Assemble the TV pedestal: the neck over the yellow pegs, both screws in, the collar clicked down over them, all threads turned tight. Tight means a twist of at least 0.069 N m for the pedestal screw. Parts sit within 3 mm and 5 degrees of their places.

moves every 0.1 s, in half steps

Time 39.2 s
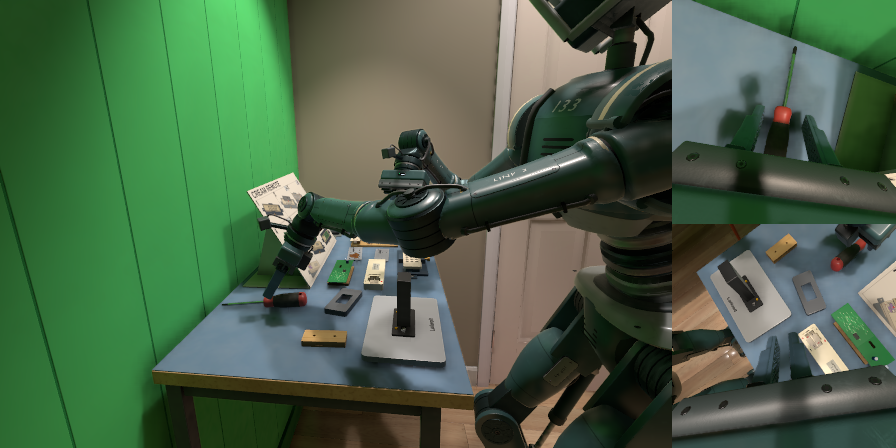C514 R535554456470582451415500553013e598551522 L460587440447585502505500600049e532533377

L491546502501500502500e510508518
L498536501
L500522500
L500512500
hold
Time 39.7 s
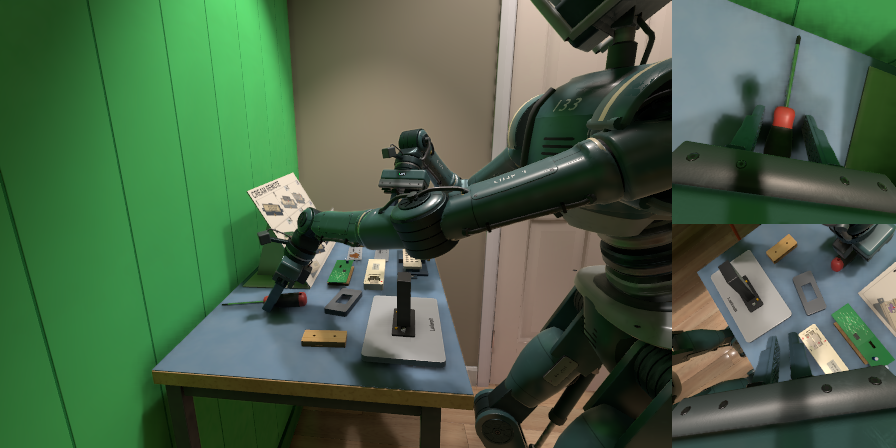C514 R535553456470582451415500553013e598551522 L459593440446584503505500600049e534534380

hold
hold
L500508500
L502510499499500498496
hold
L500510497499500498496
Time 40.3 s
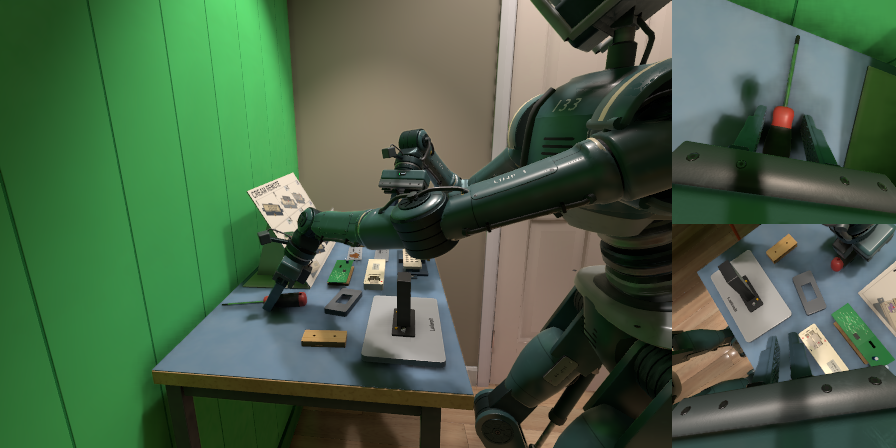C514 R535553456470582451415500553013e598551522 L460593441446584503505499600042e534534380

hold
L500510497499500498496
hold
L500510497499500498496
hold
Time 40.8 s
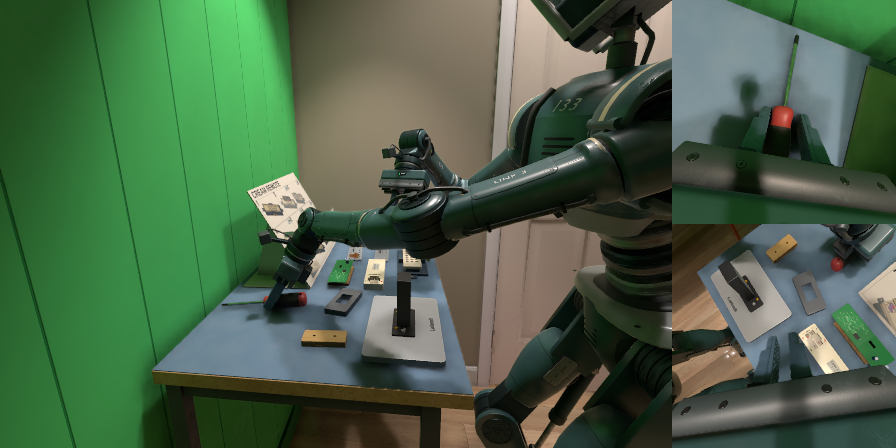C514 R535553456470582451415500553013e598551522 L460593441446584503505500600035e534534380

L499510496499500498496
hold
L500510497499500498496
hold
L500510500500500500496
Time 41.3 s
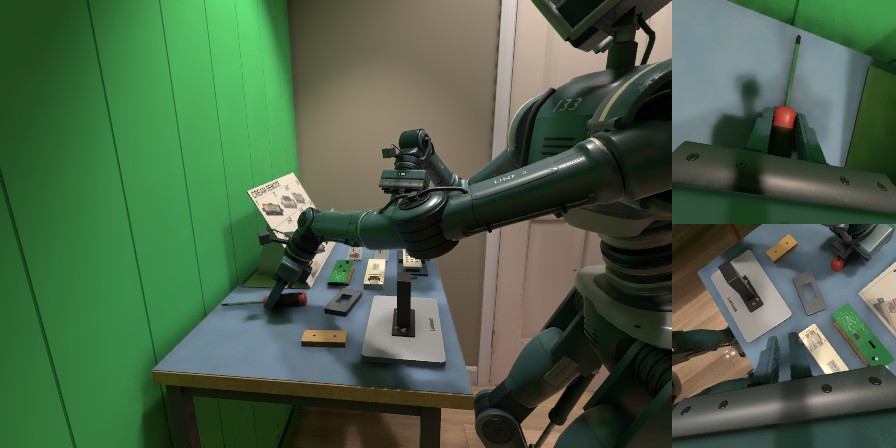C514 R535553456470582451415500553013e598551522 L460593440446584503505500600027e534534380

hold
hold
hold
R498494494501494504500 L500502500499500498496
R497484484504484507540 L500492500
R498468470508470512500 L500472500
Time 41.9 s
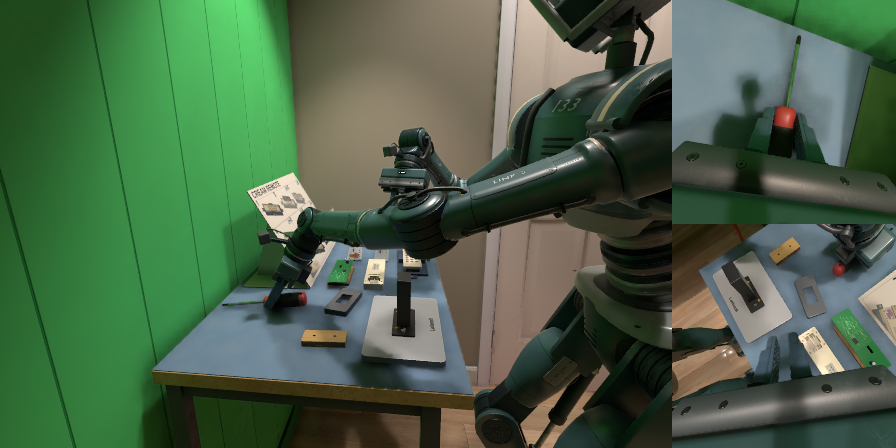C514 R535552454470582451412497548014e596551522 L460593440447585502505500600026e534534380

R500454460511456519500 L500452500503498500500
R501446452515444524500 L504446499504498499500
R503446448516440525500 L513452500506498495500
R506448448518438527500e433448483 L530464495514492486500
R508452451519436526500e439438487 L552474493525488476500
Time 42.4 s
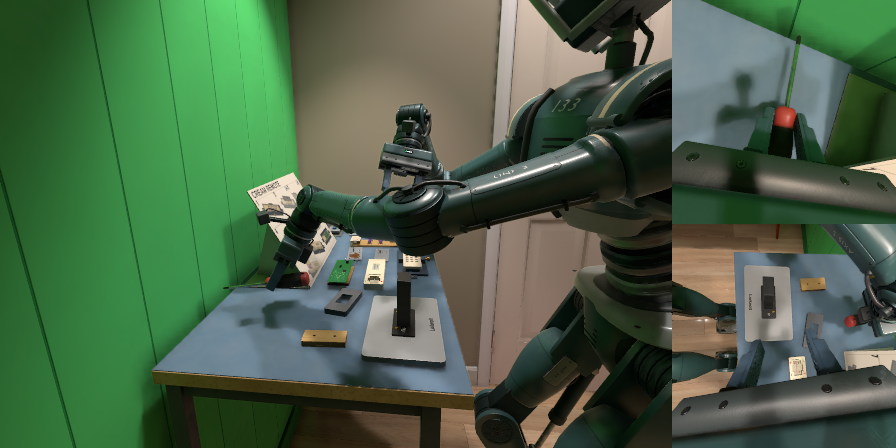C514 R536538441478583449404472497053e579542517 L463581440451587506502494600026e530531373

R509454455519438526500e446430489 L575478489537482466500
R512458456519438526500e451432486 L592476488543478458500
R513464460521438524500e456432482 L603476486544478452500
R514468461524438525500e459434480 L610472485544478450500
R516472466524438525500e464430476 L616468482543478445500
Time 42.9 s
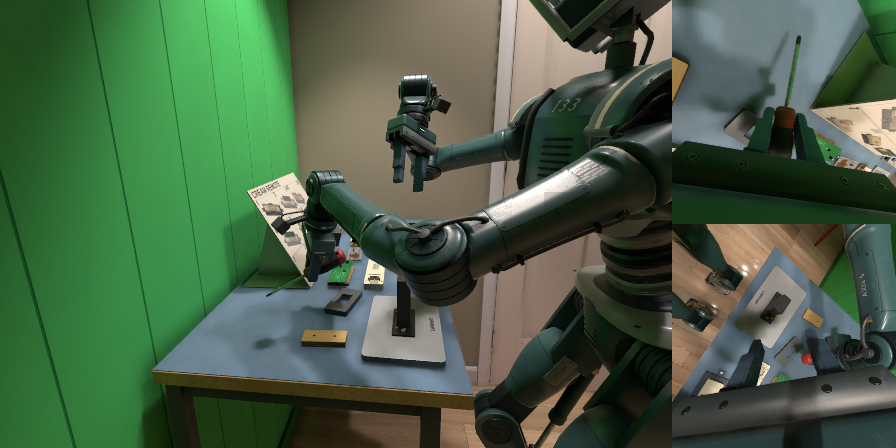C514 R539527430485588456433458439053e565523512 L488574436482592535475461588026e532541352

R518476469525438523500e468434475 L619466483540480445500
R518480472527438522500e472428474 L621464481534484445500
R518484474527438519500e478426477 L622464480531488444500
R517488480528438518500e485424476 L624464479526492444500
R515492484531440518500e488426473 L620462477521494448500
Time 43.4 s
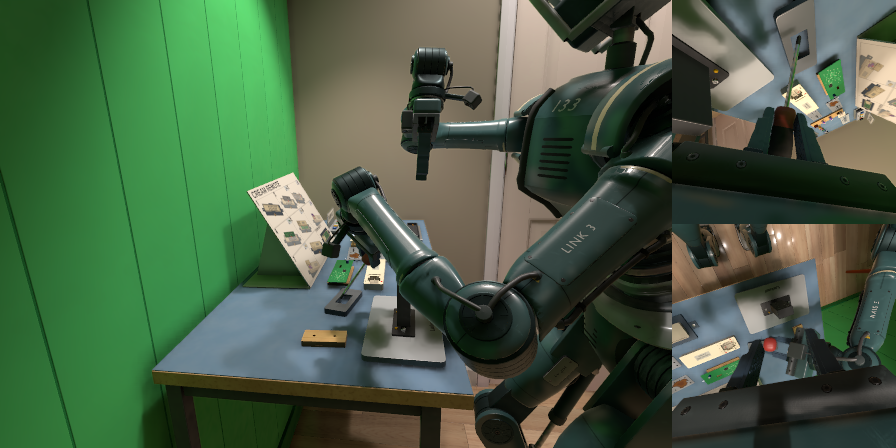C514 R544522422488595472489471405053e559503505 L520564431519576563441457569026e543554336

R515496487533440517500e491426468 L608466479515498453500
R515500490534440516500e494430465 L594470481510502460500
R513502494536442511500e496436461 L568478487507504471500
R512506498537442510500e500436460 L543486492503502482500
R510512502537446510500e506436464 L520494496
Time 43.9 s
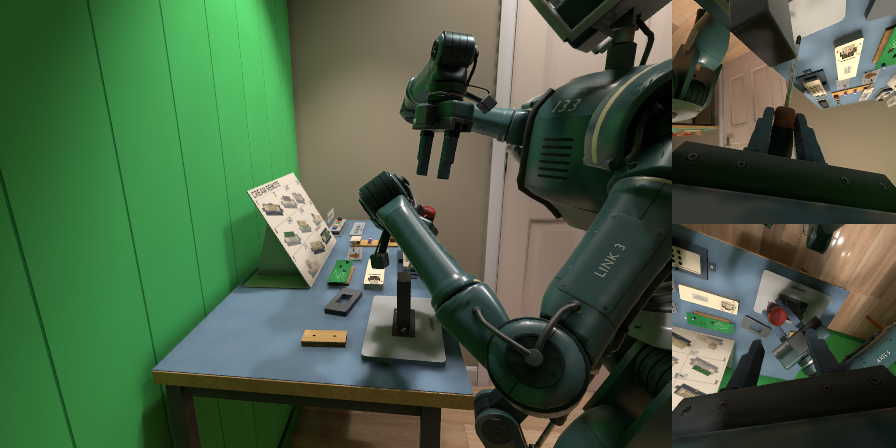C514 R548523420483599497546505411053e557484495 L542557427540561569430472566026e551560330

R507518505536452506500e507442465 L506498498500500497500
R502524506529462504500e507456471
R498528507521474503500e502480480
R495526507511486501500
R495520504
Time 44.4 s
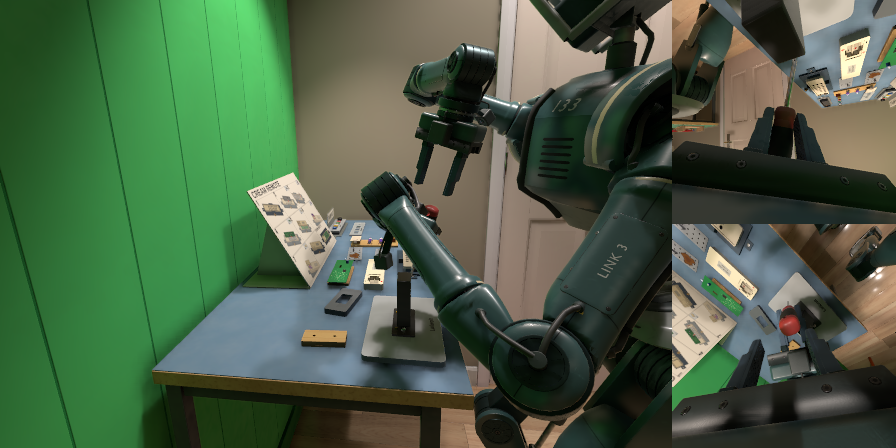C514 R549529421477596515570527434053e558475489 L543557426541560569430473566026e551560330

R497512503
hold
hold
hold
R502508499501500502500
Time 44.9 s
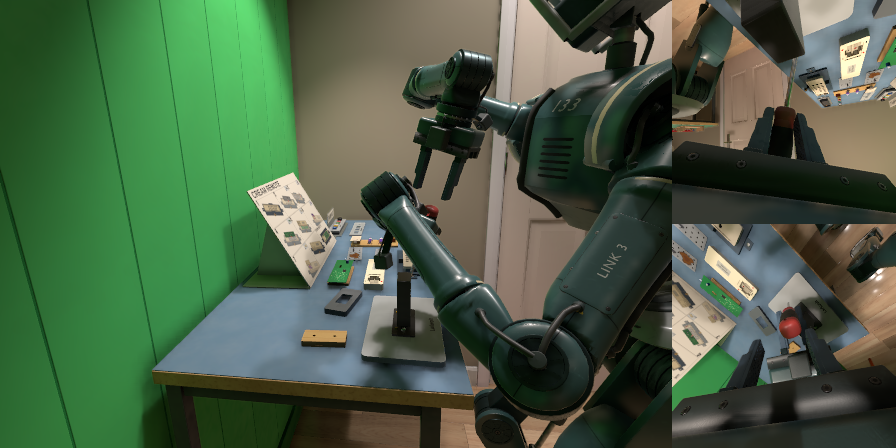C514 R548531421477596515570527433053e558476489 L543557427541560569430473566026e551560330

R500518497
R500532497500498500500
R497546500
R493558504
R488562508
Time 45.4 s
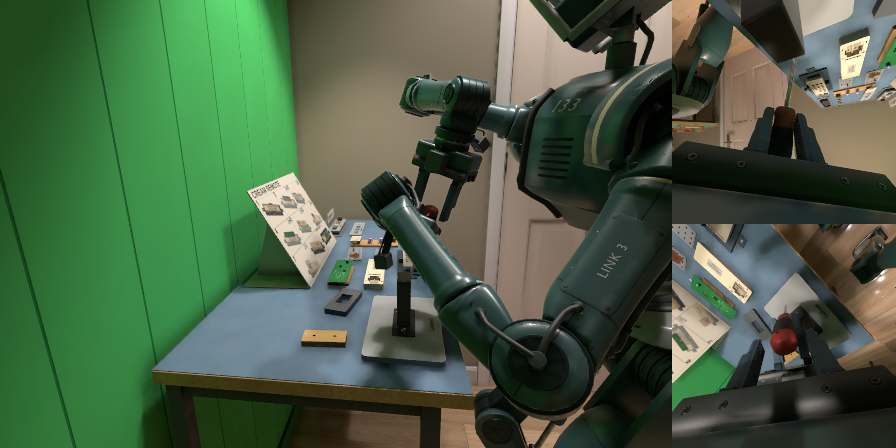C514 R547543421477596515570527434053e556481489 L543557427541560569430473566026e551560330

R488556508
R491544508
R494528505
R495516504
hold
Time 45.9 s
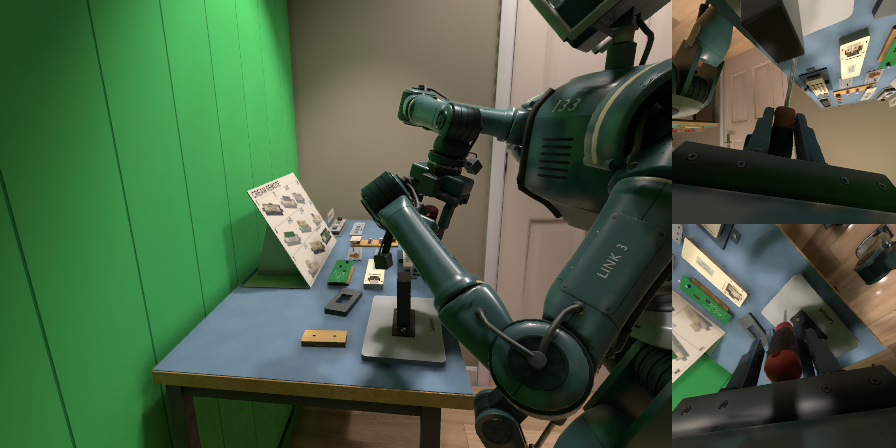C514 R545551423477596514570527434053e554487490 L543557427541560569430472566026e551560330

R500502500
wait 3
R500498500
R500496500501500502494
R500496500
R502498499500500500494
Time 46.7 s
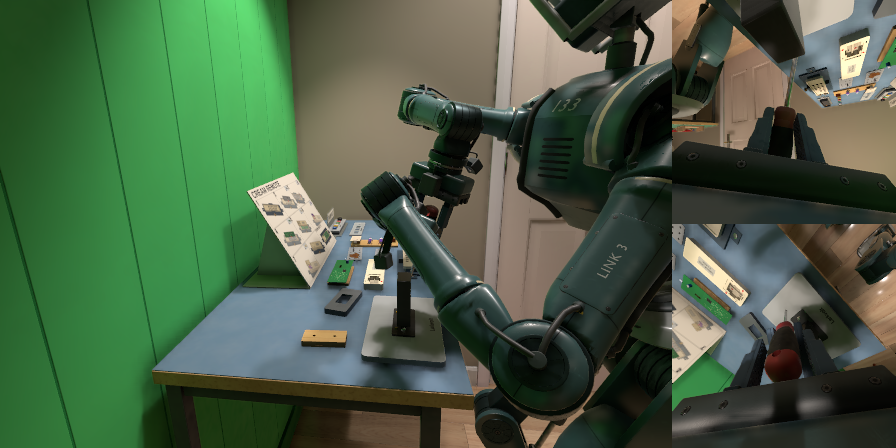C514 R545551423476596515570528434043e554486489 L543557427541560569430473566026e551560330

hold
R500500500500500500494
hold
R500500500500500500494
hold
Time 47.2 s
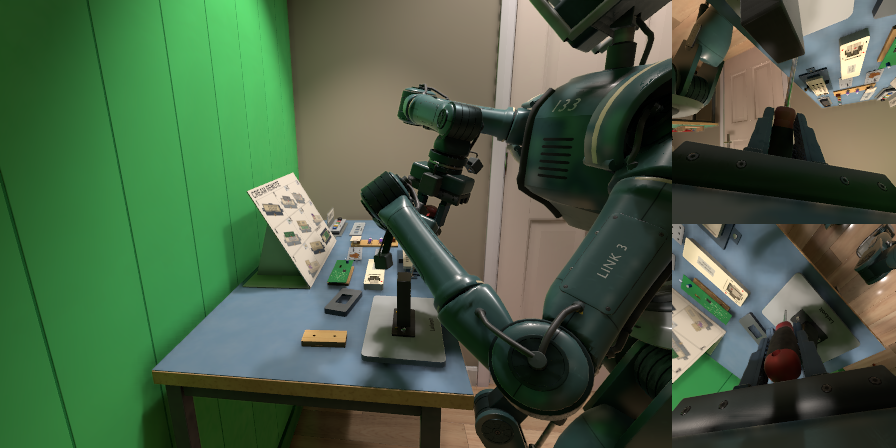C514 R545551423476596515570527434032e554487489 L543557427541560569430473566026e551560330

R500500500500500500494
hold
R500500500500500500494
hold
hold
L501500502500500500522
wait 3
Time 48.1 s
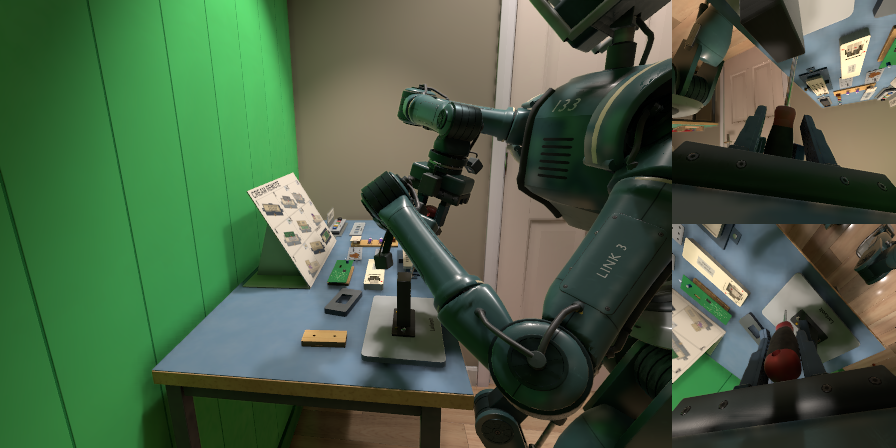C514 R545551423476596515570527434032e554487489 L543557427541560569430473566048e551560330

hold
hold
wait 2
L495494491
L489486481
L480474470
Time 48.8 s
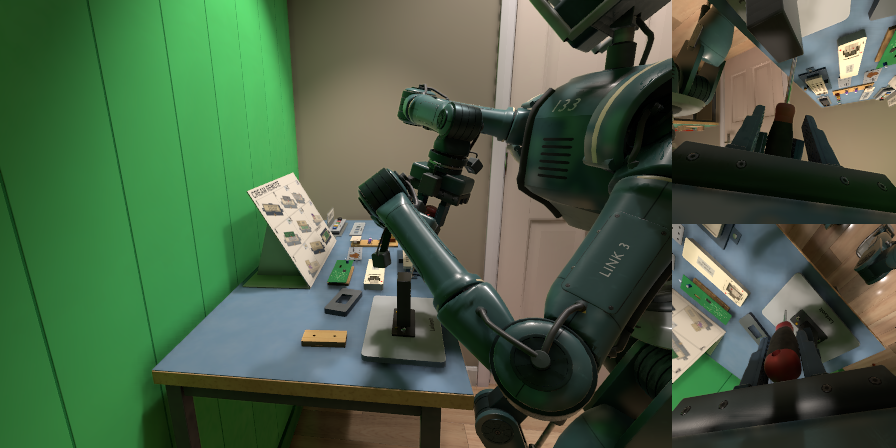C514 R545551423476596515570527434032e554487489 L541555424541560569430473566048e551559329

L475466461501502502500
L468474453502504509500
R501496502 L461488451504506517500
R507488502499500498500 L449508446506510532500
R514478498497502497500 L441526443508516546500
